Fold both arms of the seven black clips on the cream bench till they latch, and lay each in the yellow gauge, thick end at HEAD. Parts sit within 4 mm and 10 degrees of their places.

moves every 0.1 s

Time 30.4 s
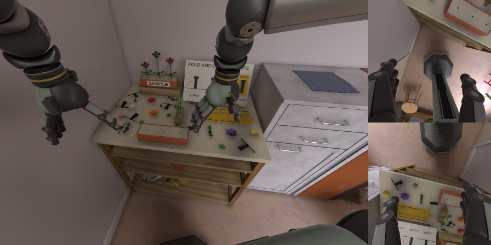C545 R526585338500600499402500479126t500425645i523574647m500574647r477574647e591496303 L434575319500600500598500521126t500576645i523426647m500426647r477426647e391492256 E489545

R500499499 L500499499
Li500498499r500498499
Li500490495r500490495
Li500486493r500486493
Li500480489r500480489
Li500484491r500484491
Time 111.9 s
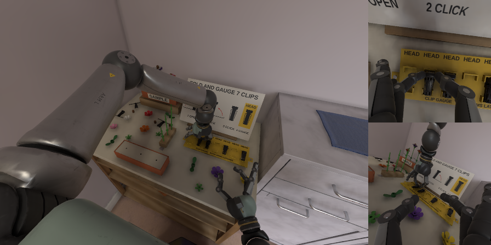C545 R541633317483497598587454514044t500469645i523603629m500530647r477599632e620613226 L523652380505596527594505466018t500520644i523412641m500484646r477422645e458544345 E523544

Lt500501500
L499499499t500501500m500499500
Lt500501500m500499500
Lt500503500m500497500
hold
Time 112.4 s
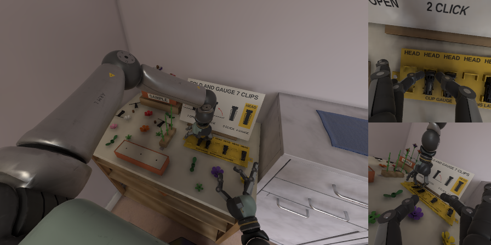C545 R541633317483497598587454514044t500469645i523603629m500530647r477599632e620613226 L523652380505596527594505465023t500522645i523412641m500482647r477423645e458544345 E523544

Li500497498m500497500r500494497
Lt500501500i500491493m500497500r500487493
Li500492494r500482490
L499496499i500495496r500485491
L499490498t500501500i500489491m500498500r500490493
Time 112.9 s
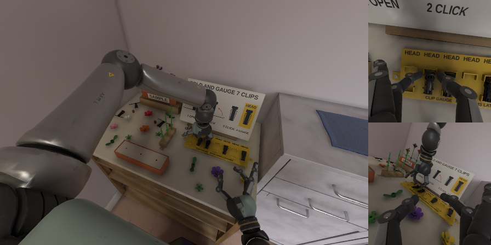C545 R541633317483497598587454514044t500469645i523603629m500530647r477599632e620613226 L523651379505596527594505465028t500524645i523408638m500478647r477406636e457544345 E523544

L499479497t500502500i500490492r500491493
L499469499i500491493m500498500
L500460514499500500500t500503500i500494495m500498500
L499458530498500499500t500502500m500498500r500498498
L494459539496501498500
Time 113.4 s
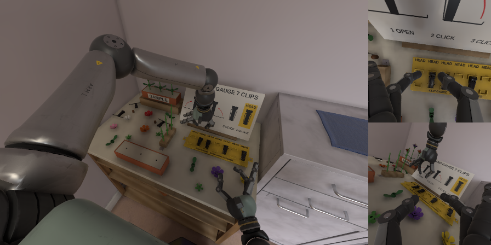C545 R541633317483497598587454514044t500469645i523603629m500530647r477599632e620613226 L523633388506597525594503465033t500526645i523398630m500476647r477398630e455535343 E523544

L485464540495501498500r500499499
L474469538495501497500
L465477536495501497500
L456486532495502497500
L450495528495502497500e480501500
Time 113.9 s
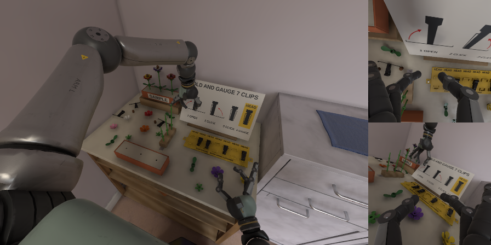C545 R541633317483497598587454514044t500469645i523603629m500530647r477599632e620613226 L505620407511598515592495462034t500527645i523398630m500475647r477397629e448531343 E523544

L446503522497501497500
L446508516499501498500
L446514511500501499500
L446519506502502500500
L448524502504502501500e460517496
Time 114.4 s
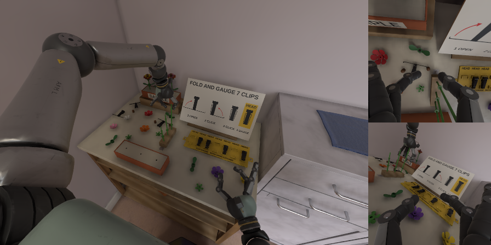C545 R541632317483497598587453514044t500469645i523603629m500530647r477599632e620613226 L476628415514598515591493459034t500527645i523398630m500475647r477397629e430534341 E523544

R500499499 L451527497506501502500
L456532490508501503500
L463535484510501504500
L482529480508501503500e470516490
L498520481506501502500e483517495
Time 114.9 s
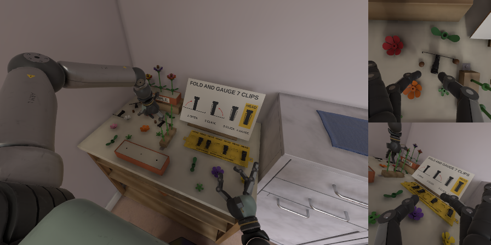C545 R542633317483497598587453514044t500469645i523603629m500530647r477599632e621613226 L459645409510596528591503458034t500527645i523398630m500475647r477397629e409543336 E523544

L505511487
L506505492
L504500496501500500500
L502499497
hold
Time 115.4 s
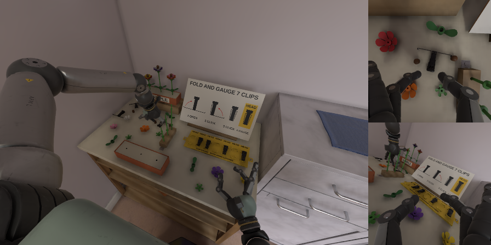C545 R542633317483497598587453514044t500469645i523603629m500530647r477599632e621613226 L461647406509595530590505457034t500527645i523398630m500475647r477397629e407546335 E523544

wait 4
L501499499
hold
hold
hold
L501506499
L501513499500500501500t500499500m500502500
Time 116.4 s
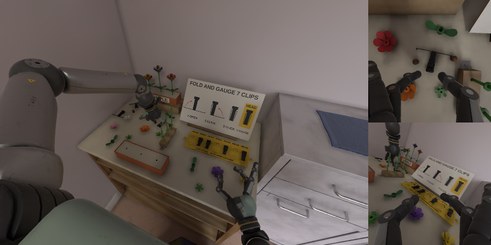C545 R542633318483497598587453514044t500469645i523603629m500530647r477599632e621613226 L462649406509595530590505457034t500527645i523398630m500475647r477397629e407546336 E523544

L501516500t500498500m500503499
L501514501t500492498i500502501m500513496r500503503
L500511500t500498500i500500499m500502500r500500501
L500507500t500495499i500501500m500507499r500501501
L500504499t500501501i500497497m500497502r500499499
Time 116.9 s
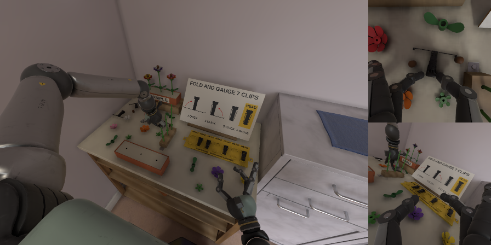C545 R542633317483497598587453514044t500469645i523603629m500530647r477599632e621613226 L462655407509595530590505457022t500522644i523402633m500482645r477399631e410550337 E523544

L500502499t500497501m500501501
Lt500497501m500501501
hold
Lt500494498i500496497m500511496r500498498
Lt500486495i500499499m500523490r500501501
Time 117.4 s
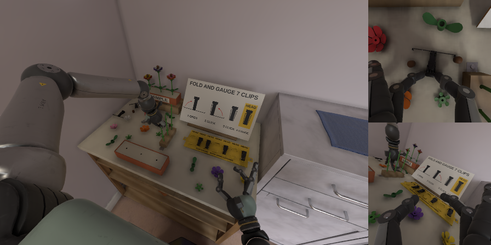C545 R542633318483497598587453514044t500469645i523603629m500530647r477599632e621613227 L462655407509595530590505457018t500520644i523401632m500484646r477400632e410550338 E523544

Lt500482492i500503503m500528486r500505504
L499502500t500484494i500507505m500523489r500507505
L499501501t500485495i500506505m500521491r500507505
L499500501t500487495i500507505m500520491r500507505
L499500501i500507504m500519492r500507504
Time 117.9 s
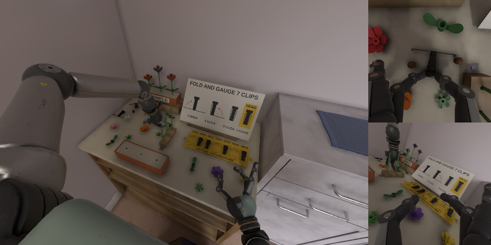C545 R542633318483497598587453514044t500469645i523603629m500530647r477599632e621613227 L462656407509595530590505457016t500519644i523408638m500485646r477409639e410550338 E523544

L499499501t500488496i500506504m500518493r500507504
L499495499i500506504m500517493r500505503
L499488498t500486495i500506504m500521491r500505503
L500478497t500485494i500504502m500523490r500505503
L499469495500498499500t500490496i500501500m500515494r500504502
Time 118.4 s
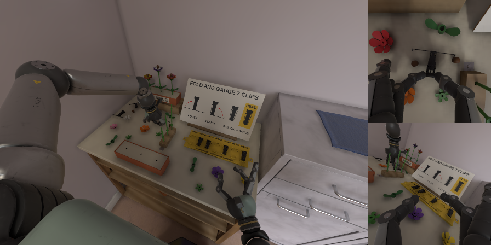C545 R542633317483497598587453514044t500469645i523603629m500530647r477599632e621613226 L462649406509595530590505458016t500519644i523417643m500485646r477418644e409548336 E523544

L493458490498491496500i500500499
L487451484496482492500i500502501
L488451481494476490500t500489496i500504502m500517493r500501500
L493455479493473489500t500486495i500505502m500520491e481488485
L498460478492471488500t500484494i500503501m500524489r500502501
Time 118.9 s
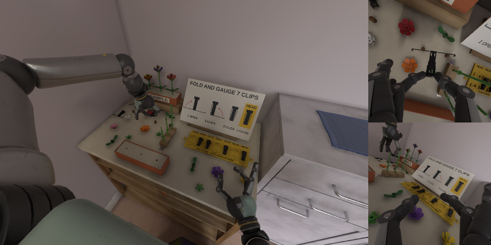C545 R542633317483497598587453514044t500469645i523603629m500530647r477599632e621613226 L457625398514595526599487495016t500519644i523421644m500485646r477420644e397541328 E523544

L502465478491470488500t500481492i500503501m500527486r500502501
L505471478490470489500t500479491m500530484
L508475477490469489500t500477489m500533481
L511478477489469489500
L512481477489470490500
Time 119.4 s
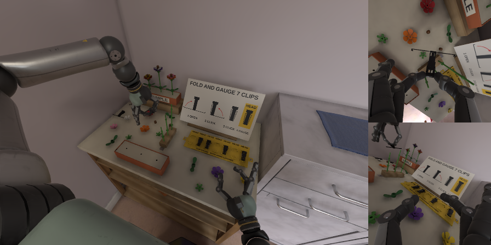C545 R542633318483497598587453514044t500469645i523603629m500530647r477599632e621613226 L460613387522596519584472547015t500518644i523422645m500485646r477422645e390540323 E523544

L514483478488470490500
L516486478488470490500e499497498
L518489478487469491500
L519490478487469492500
L520493478486470492500
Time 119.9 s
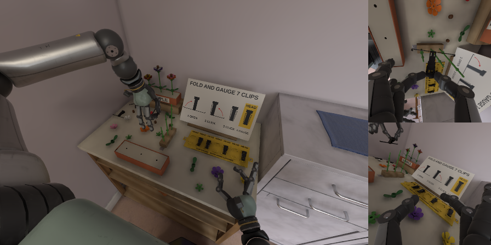C545 R542633318483497598587453514044t500469645i523603629m500530647r477599632e621613226 L470605374530595511533479592015t500518644i523422645m500485646r477422645e389539321 E523544

L521495479486471492500
L523496479485470493500
L524497479485470494500
L525499478485470494500
L525501479484470494500e505500504
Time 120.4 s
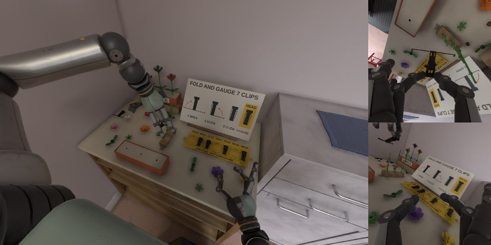C545 R542633318483497598587453514044t500469645i523603629m500530647r477599632e621613226 L483605363538592504477505597015t500518644i523422645m500485646r477422645e390541323 E523544

L526502480483470494500
L527504480483471495500
L529506480483472496500
L529507481482472496500
L530509481482472497500
